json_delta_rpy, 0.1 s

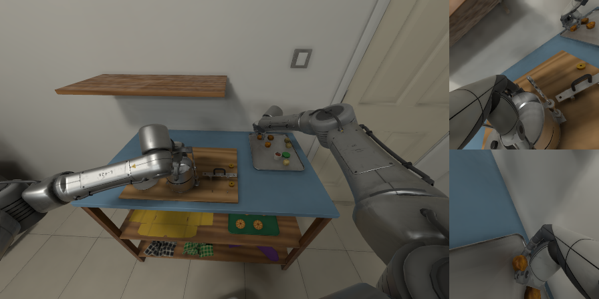R 875 -435 24, 7 -26 -96, 97 25 1, 18, tips 14 24 134, 17 70 135, 7 47 72, -11 44 64. L 620 45 113, 0 -1 -100, -98 18 0, 104, tips 8 17 129, 25 -110 136, 7 -106 136, -11 -104 132. Base. Head -14 38. Camera 141 -22 553, 76 -19 -62, -24 -97 0

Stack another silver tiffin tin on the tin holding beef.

{"right": {"grip": 0.03}, "left": {"position": {"x": 0.0, "y": -0.3, "z": -0.9}, "grip": 0.90}}
